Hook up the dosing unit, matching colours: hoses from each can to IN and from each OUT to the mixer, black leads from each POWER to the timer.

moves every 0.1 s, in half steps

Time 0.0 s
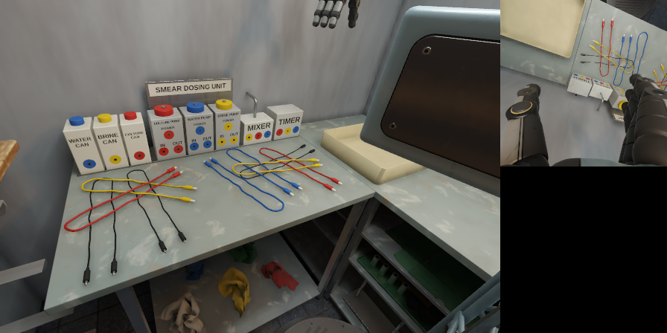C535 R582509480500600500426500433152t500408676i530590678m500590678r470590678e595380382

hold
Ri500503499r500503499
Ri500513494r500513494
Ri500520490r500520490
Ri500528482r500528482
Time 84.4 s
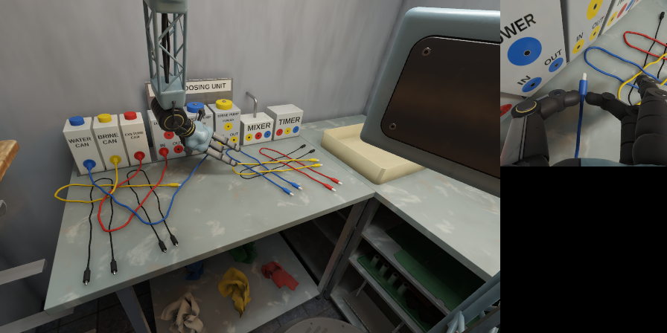C535 R475622443533575557592489462007t500483658i530599675m500513660r470606672e479464364

R481472492519458493500t500515490i500496502m500480488r500495503e455498412
R485486496514460496500t500517488i500497501m500475484r500498501
R487496496507464496500t500519487i500499500m500471480r500500499
R488500497505468497500t500521484m500468476r500501499
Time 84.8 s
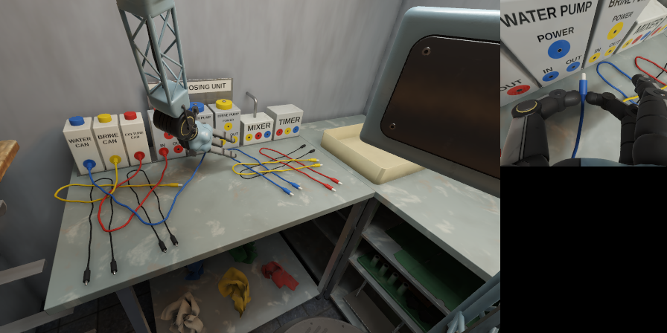C535 R471617442516568571599487490007t500483658i530593677m500513661r470602673e471464347

R488502497501470498500t500522484r500498501
R490508497494470498500r500495503
R490512497492470500500t500519486i500499500m500471480
R490514499490470499500t500518488i500498501m500474483r500496502e531476574
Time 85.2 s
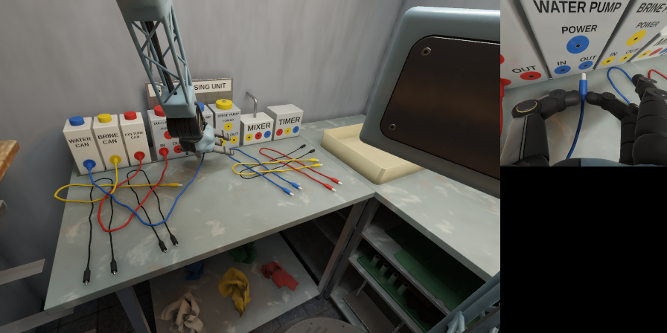C535 R469618442503569572599486509007t500483658i530593677m500513661r470600675e470464345

R485520500484468497500t500520485i500499500m500471479r500499500e542472591
R479524502480466496500t500522483i500501500m500467475e550472598
R477526506482472497500t500524481i500502499m500465472r500499500e543484579
R481520509488482497500m500464471r500498501
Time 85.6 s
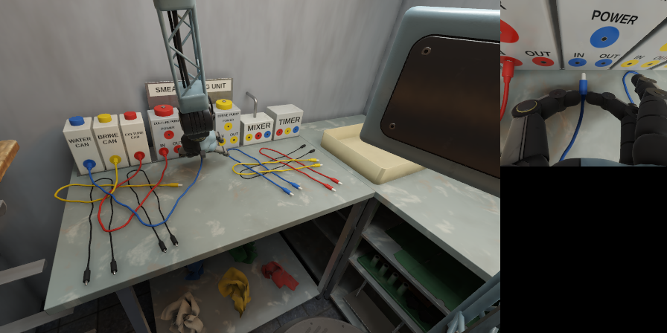C535 R464624442488578562592486535007t500483658i530593677m500513661r470598675e478460362

R488514507492490498500
R494506505t500523482i500499500m500466474r500497501
Rt500520485i500495502m500471480r500496502
Rt500517487i500491503m500475484r500494503
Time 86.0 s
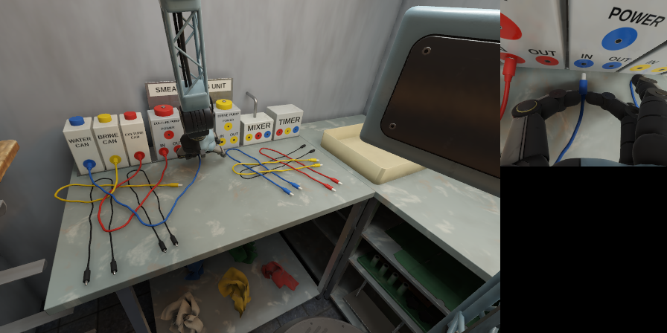C535 R463626443487580559591486540006t500483658i530592677m500513661r470594677e480461365

Rt500514490i500494503m500480488r500494502
Rt500513491i500499500m500483490r500498500
Ri500505499r500504498
Ri500519491r500521490
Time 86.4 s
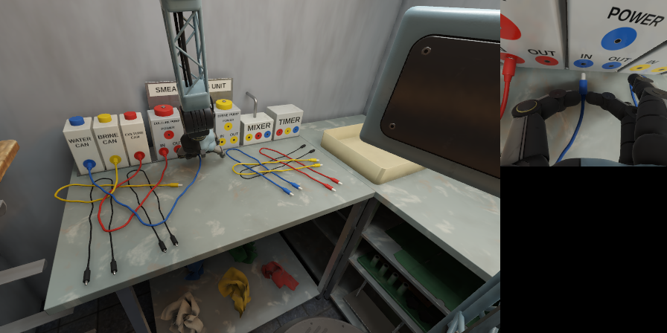C535 R463626443487580559591486540007t500483658i530587679m500513661r470589678e480461365

Ri500523488r500523487
Ri500523487r500522486
Ri500521485r500520485
Ri500516488r500515488
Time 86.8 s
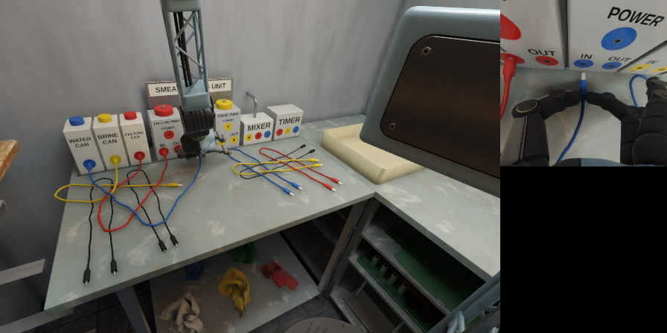C535 R463626443487580559591486540007t500483658i530615665m500513661r470617663e480461365

Ri500511491
hold
hold
hold
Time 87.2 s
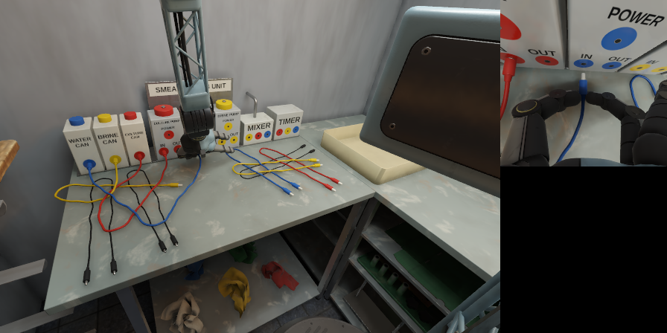C535 R463626443487580559591486540007t500483658i530626655m500513661r470626655e480461365

R495498509500496500500
R493496517
R492496519
R494498515502498501500
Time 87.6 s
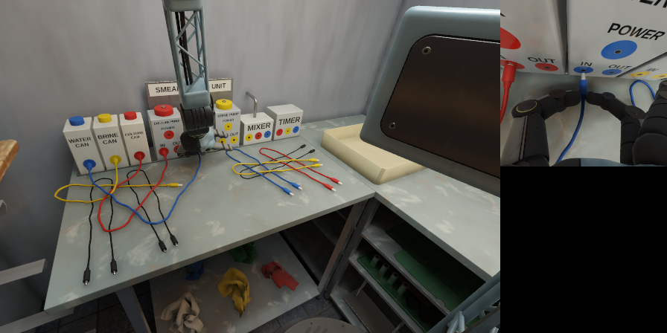C535 R461625446486580558590486541007t500483658i530626655m500513661r470626655e481461367

R495500511
R495500509
R494498513
R494498515
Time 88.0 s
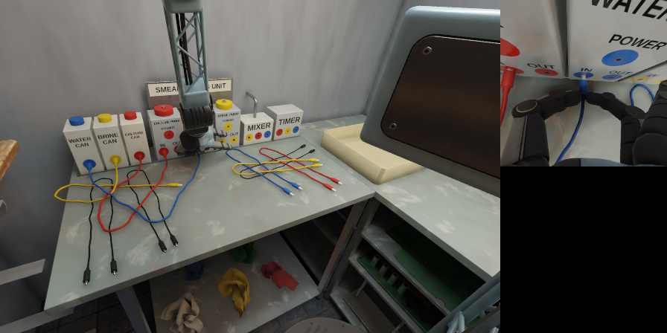C535 R460626448485580559590486542007t500483658i530626655m500514661r470626655e481462367

R494498515
R494498513
hold
R498498508
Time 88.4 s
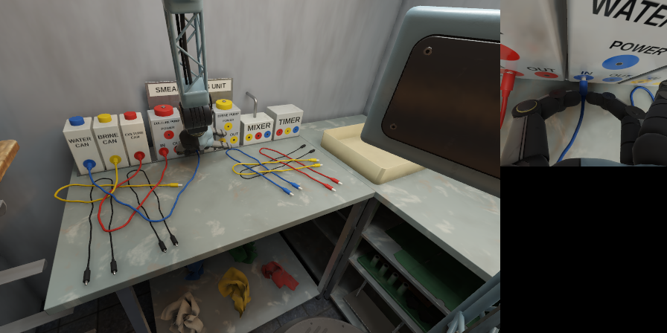C535 R460626449485580559590486542007t500484658i530626655m500514661r470626655e482462368

hold
hold
R499498504t500510494m500486493
R499498502t500503498m500495498
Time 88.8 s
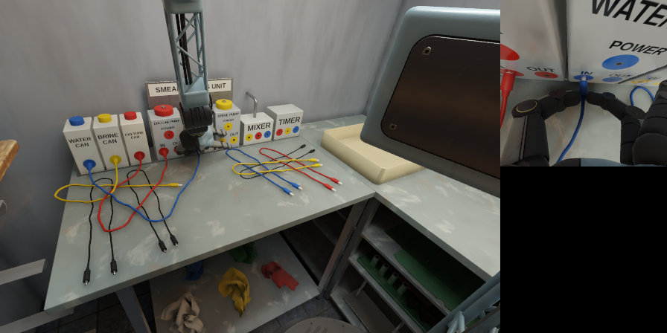C535 R460626449485579559590486542007t500483658i530626655m500514661r470626655e482462368

Rt500499500m500501500
R499500502501500502500
R502502499514498508500t500499500
R504504495527496514500t500498500m500502500
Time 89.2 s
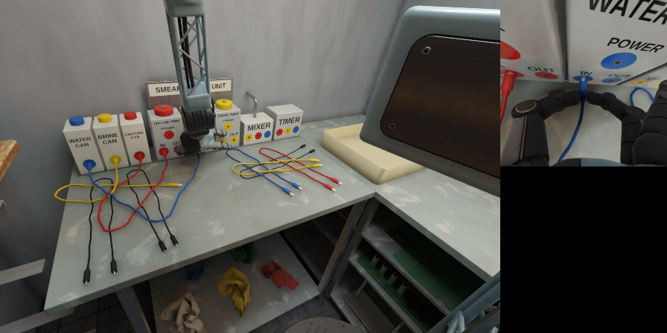C535 R460626449482575564590486542009t500482658i530626655m500514661r470626655e482463369

R505504491539494518500t500496500m500503500e484556483
R503504490544492521500t500497500m500503500e477576470
R503506488544492521500t500499500i500499501r500499501
R505506491542494521500m500501499
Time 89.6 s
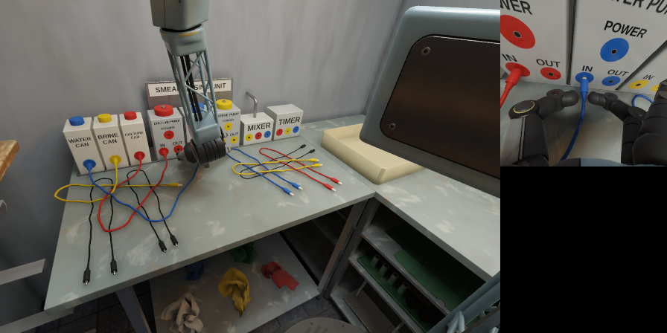C535 R460626447469549581589486543014t500480658i530626656m500517661r470626656e479477364

R506504493531496515500t500501500m500500499
R504504495518496509500i500499501r500499501
R501500498509498505500
hold
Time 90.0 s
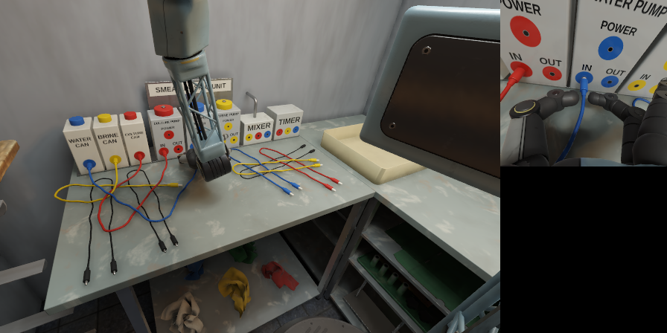C535 R461626447464537586589487543013t500481658i530625657m500517660r470625657e477487361

R500500500502500501500
hold
Rt500502500m500498500
Rt500505500m500495500
Rm500495500
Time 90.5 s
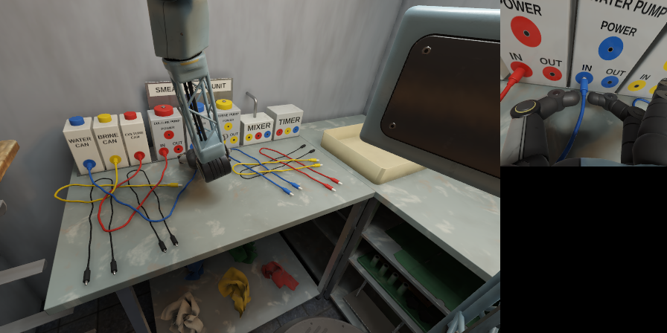C535 R461626447464537586589486543012t500481658i530625657m500516660r470625657e477488361

Rt500504500m500495500
Rt500504500m500495500
Rt500504500m500495500
Rt500504500m500498500
Rt500503498m500493496r500499501
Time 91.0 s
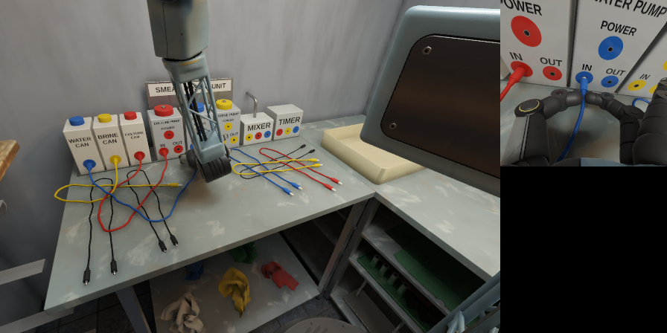C535 R461626447464537586589486543002t500486659i530625657m500512661r470625657e477488361

R499498504i500498502r500497503
R497498512i500497502r500496504
R495496517t500503498i500497503r500495504
R491496522m500493497r500497502
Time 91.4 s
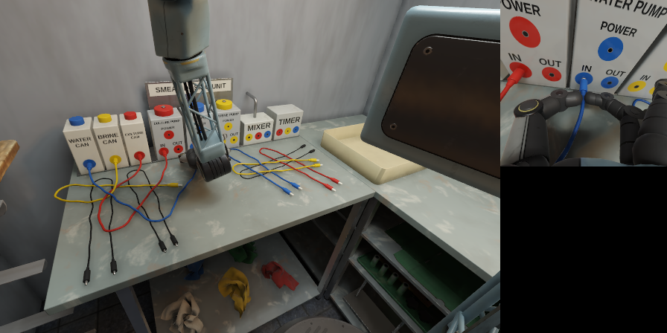C535 R461626447464537586589486543002t500486657i530622659m500511660r470621660e478488361

R490496528i500496503m500492497
R488496526t500505499i500497502m500491497r500498502
R486496525
R490498520t500506498i500497502m500490496r500496503e500502500
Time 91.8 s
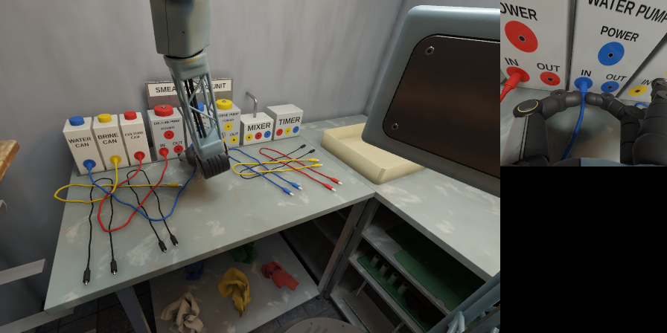C535 R460625449464537586589486543003t500485657i530619662m500512659r470619662e478487362

R492500519m500489496r500498501
R496500513
R498500506t500507498i500497502m500487495r500498501
R499500504
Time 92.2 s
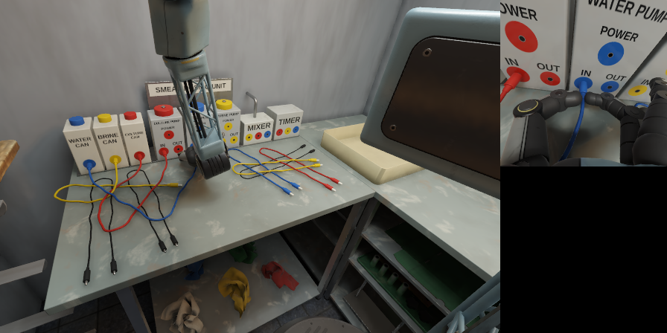C535 R460625449464537586589486543002t500485657i530616664m500511660r470616664e478488361

Rt500508497i500498502m500486494r500497502
hold
Rt500509495i500498502m500485492
Rr500499501
R499502504t500506497i500502499m500491494r500502499
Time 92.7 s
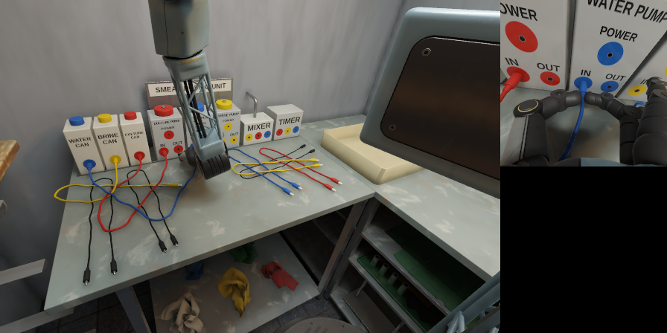C535 R460625449464537586589486543002t500485658i530613666m500511660r470613666e478488361

R501502502t500498499i500508494m500501498r500508495
Rt500494500i500511491m500508500r500511492
R502500501t500492500i500507494m500509500
Rt500493501i500505495m500509501r500504496
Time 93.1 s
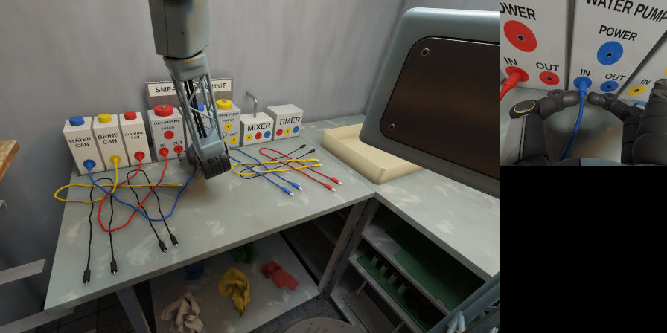C535 R460625449464537586589486543014t500480657i530622659m500518660r470623659e478488361

R499494496t500496501i500503497m500504501
R500482485502500501500t500499500i500503497m500501500r500503497
R498466472506500502500i500505496
R488454455513502506500
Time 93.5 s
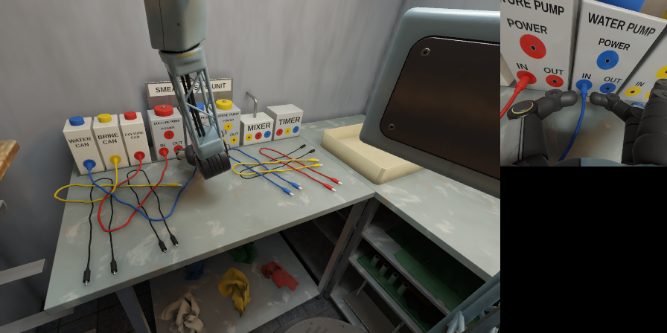C535 R460620445464534587590486542019t500478657i530623658m500520660r470622660e476485360

R478450439520504510500i500503497e474498447
R470456433524510511500e472508438
R463466433520520510500e476510441
R466482446511534505500
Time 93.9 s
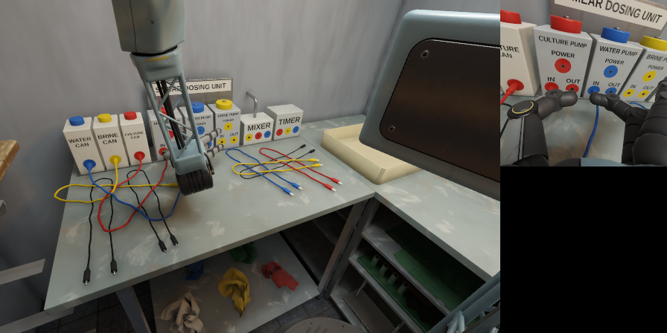C535 R453611431472519594594487531019t500478657i530625657m500520660r470622659e471484348

R473494459500546500500
R479502471490554499500
R480506477485556500500
R481506480484554499500
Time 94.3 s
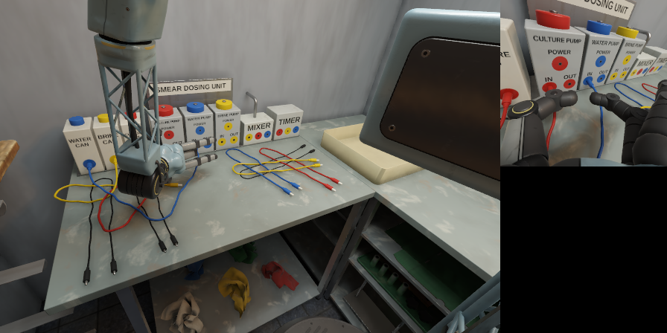C535 R449612425510526596599487493019t500478657i530625657m500520660r470622659e471482348

R481506480481554501500
R482504484480554505500
R484504485479554506500
R484504485481552509500
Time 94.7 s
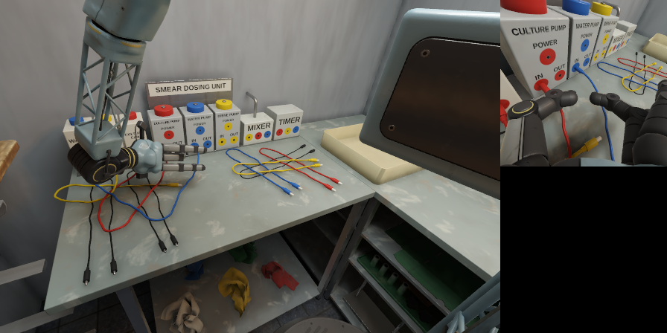C535 R446613420545540580589487456019t500478657i530625657m500520660r470622659e474486355

R486506485480552511500
R485506487480552513500
R487506488481552515500
R489504488482552518500
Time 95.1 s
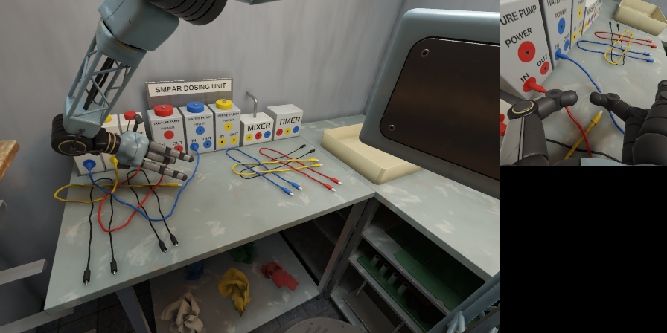C535 R443615416566555551567486427019t500478657i530625657m500520660r470622659e479495361

R489504488484550518500
R491506489486550521500
R491506487487550523500
R491506487491550524500
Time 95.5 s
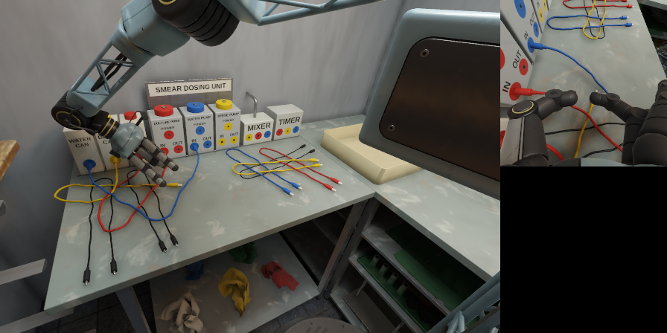C535 R441616412569570518538486409019t500478657i530625657m500520660r470622659e483503367

R490506485493550525500
R491512481493544523500
R490518478494536519500
R492522479497522512500
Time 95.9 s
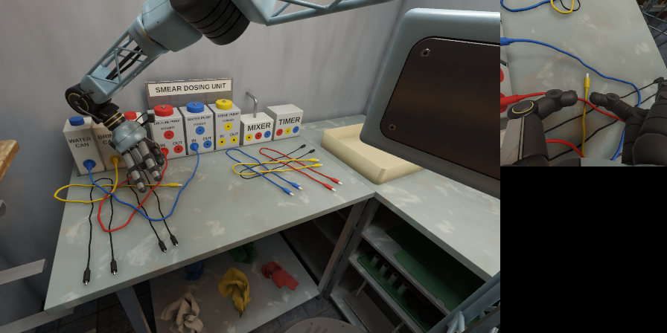C535 R438620407560580496512486402019t500478657i530625657m500520660r470622659e488502374

R492522485498512506500
R495518490
R499510496
R502502501501500502500
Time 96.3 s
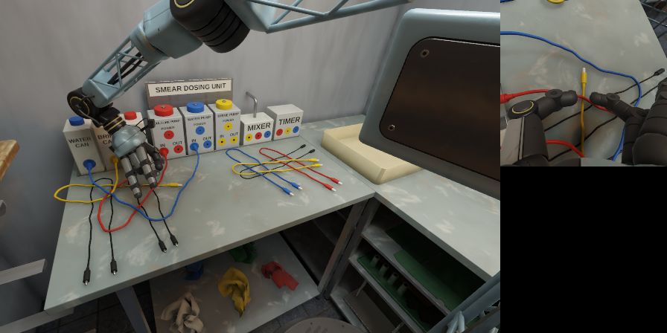C535 R437623405558581494509486401019t500478657i530625657m500520660r470622659e489505373

R502500501
hold
hold
R518514497501498498500
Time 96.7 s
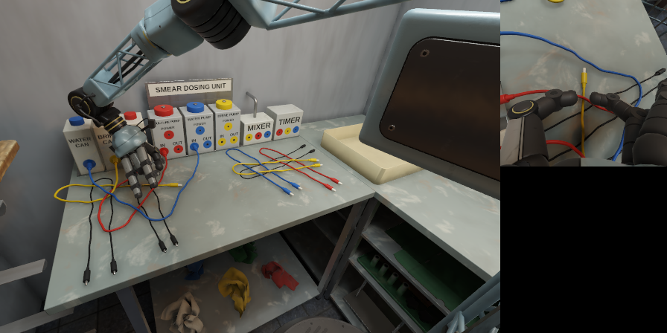C535 R438623405558581494509487401019t500478657i530625657m500520660r470622659e489504374

R535528496501494496500
R539538495504494495500
R533538495504494495500
R520536495
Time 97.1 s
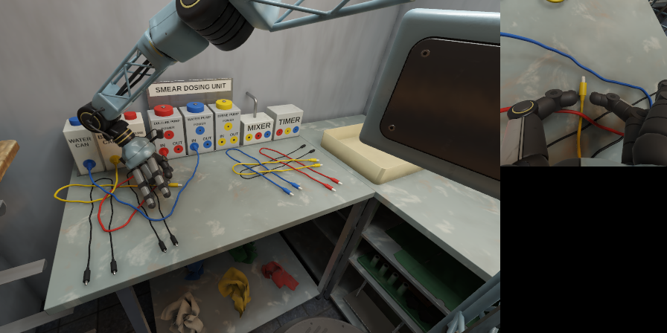C535 R445631404561579498513488402019t500478657i530625657m500520660r470622659e490505376

R506530500
R498524499
R497518497
R498510499
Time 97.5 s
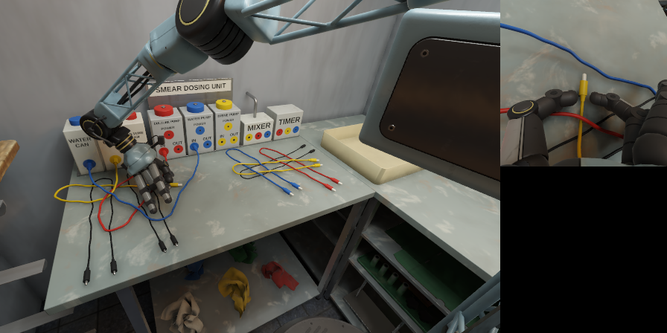C535 R445635404561579498512488401019t500478657i530625657m500520660r470622659e490511373

R500506500t500501501
hold
R501506498
Rt500499502
hold
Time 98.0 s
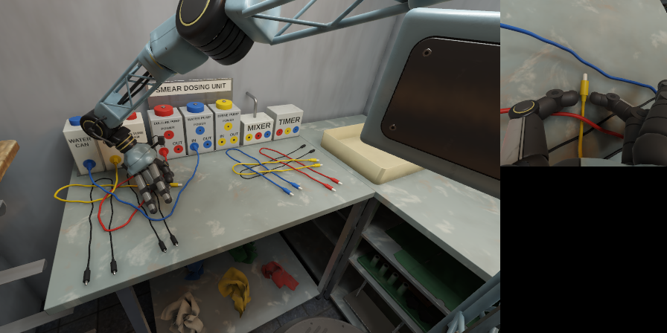C535 R445635404561580499512489401017t500479657i530625657m500520660r470622659e490511373

hold
hold
Rt500501501m500497500r500502498
Rt500504501m500495500
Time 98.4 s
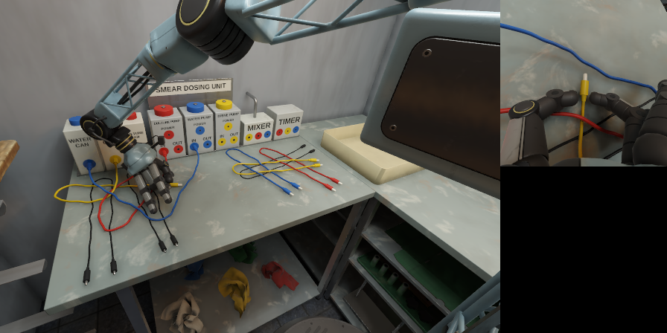C535 R445635404561580499512489401016t500480657i530625657m500519660r470622659e490511373

hold
Rm500495500
Rt500503500m500495500
Rt500503500m500495500
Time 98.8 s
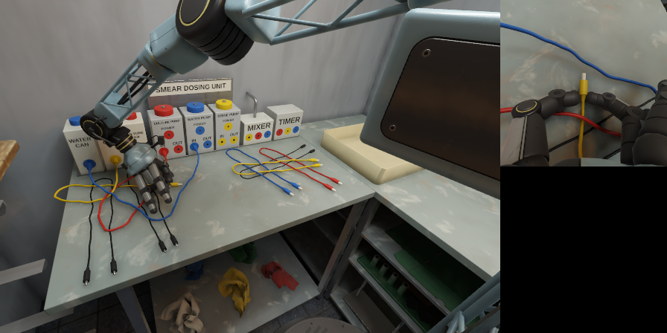C535 R445635404561580499512489401008t500483658i530625657m500514660r470622660e490511373

Rt500500501m500499500
Rt500501499i500498502m500497498r500502498
Rt500502499i500493506m500495497r500498501
Rr500496503
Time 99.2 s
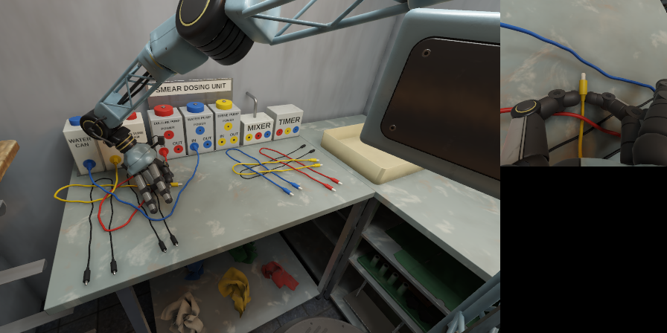C535 R445636404561580498512489401007t500482657i530621660m500513660r470620661e490511373

Ri500492506r500495504
Ri500492506r500495504
Ri500492506
R502500499t500506497i500493505m500489494r500497502
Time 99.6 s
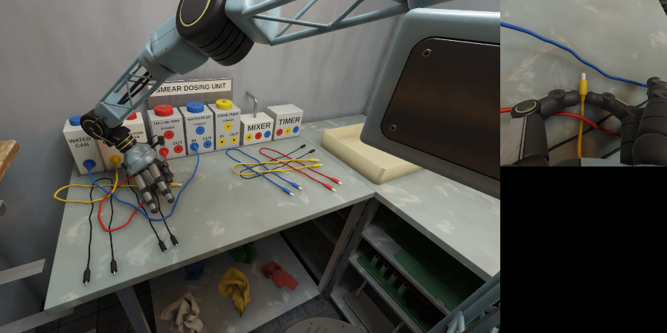C535 R445635403560580498512488402007t500482657i530612667m500513660r470617663e490511373

R506482500502498499500t500514492i500495503m500477485
R513464504502496499500t500522486i500495503m500467474r500497502e499442525
R527452508501492498500t500525483i500493504m500464470r500498501e504418535
R542448512500486500500i500492505m500464470r500499501
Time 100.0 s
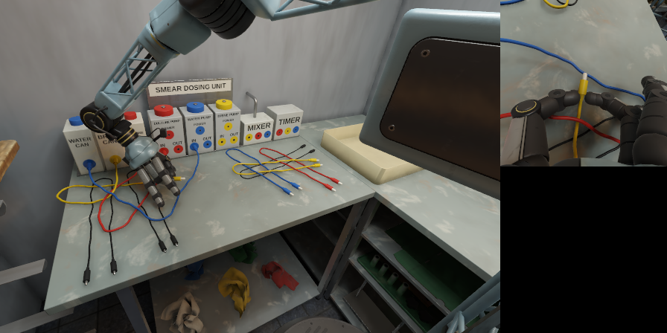C535 R448629404561579500516488402006t500482659i530607670m500512660r470609670e491500378

R558452517500480500500t500526481i500492505m500464471
R569456522498474499500t500528479i500493503m500464471r500501499
R578466527498466499500t500527481m500466474
R582474534498460499500t500527480i500497501m500465473
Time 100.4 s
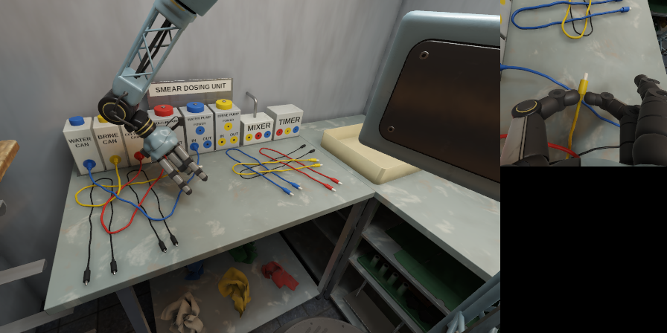C535 R465620410559579515539488409006t500482661i530597675m500511660r470608670e497478388

R582484539498454499500t500528479i500497501m500464471r500497502
R579492542498450499500m500463470r500495503
R574498545498446499500t500529478
R568500547500444500500
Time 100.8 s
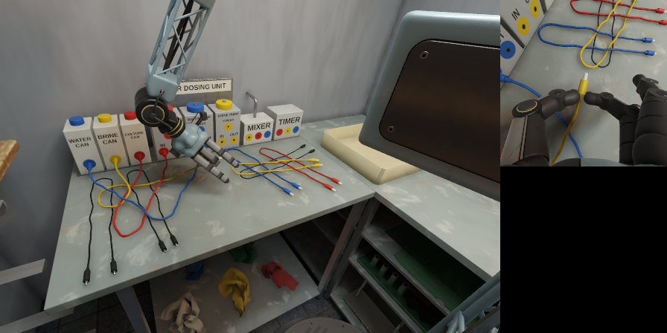C535 R481618420549580535571487431005t500482661i530594676m500511660r470603673e503463393

R559502547500444500500
R550504544500444500500r500498501
R541504545500442500500
R533504545500442500500
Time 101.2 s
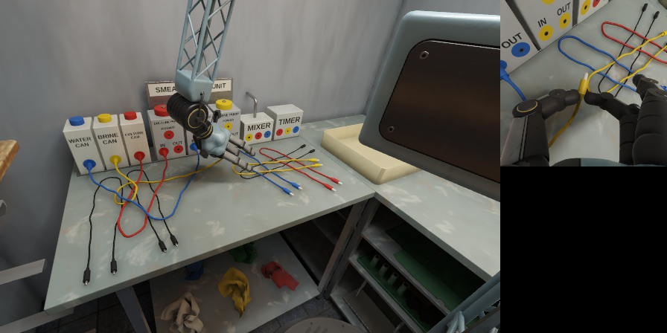C535 R491619431530580553594487467005t500482661i530594676m500511660r470602674e506454394

R522508546500444500500
R513512548500446500500r500498501
R505514554500446500500
R500516558500446500500
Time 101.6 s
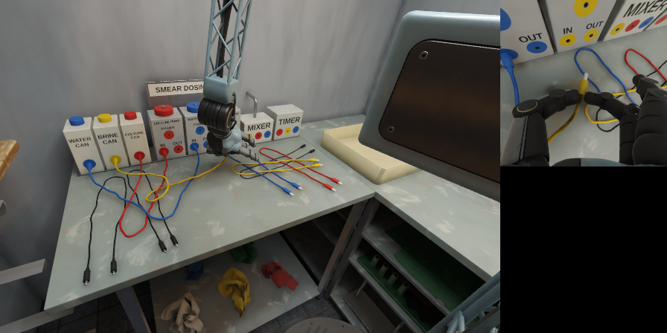C535 R494622442507580560599486508005t500482661i530594676m500511660r470600674e509452397

R494518563500446500500
R486518563501450502500
R486514554501462502500
R488510540501474502500
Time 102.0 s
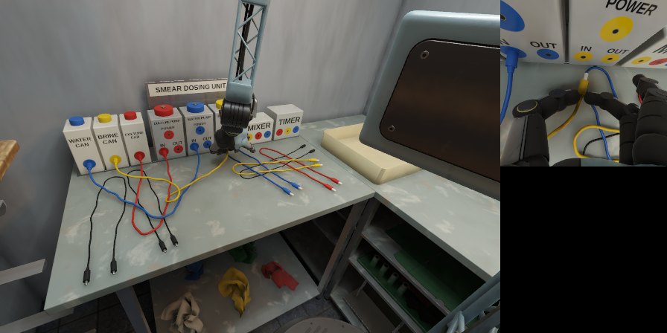C535 R491626453488580558591485539005t500482661i530594676m500511660r470600675e518456404

R490504526501486502500
R492500512
Rt500527480i500498501m500466473r500498501
R499500504500500500500t500524483i500493503m500469478r500495502
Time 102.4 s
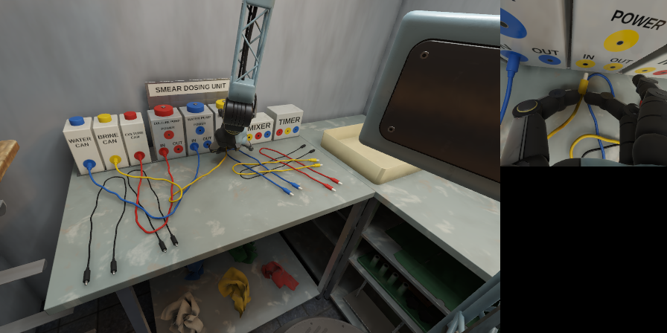C535 R490626456485580558589486543005t500482661i530594676m500511660r470599675e521457406

R499500502t500521486i500492503m500474483r500494503
Rt500517488i500494502m500478487r500495502
Rt500515490i500501500m500485492
Rt500517489i500505499m500481489r500500499
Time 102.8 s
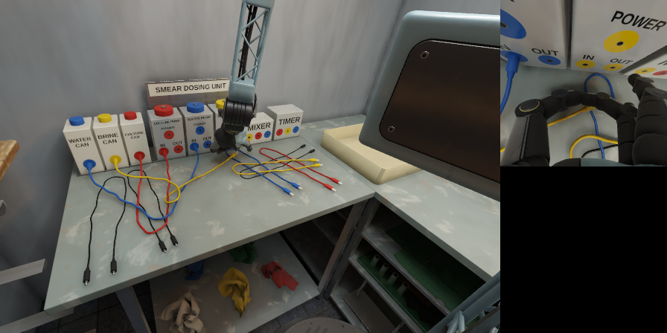C535 R490626456485580558589486543000t500486659i530589678m500504656r470593677e521457406

Rt500518488i500509497m500480487r500509495
Ri500520490r500523487
Ri500523487r500523486
Ri500522486r500522485
